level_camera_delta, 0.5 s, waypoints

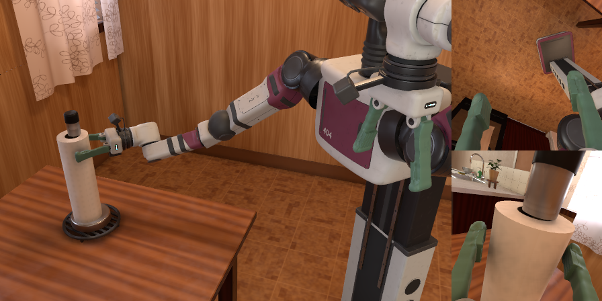R -432 625 1122, -92 -1 -40, -40 0 92, 100. L 229 327 540, 0 100 0, -41 0 91, 100. Camera 1652, 0 49 87, 100 1 0

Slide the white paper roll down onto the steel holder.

R549501524500500499500 L500500500
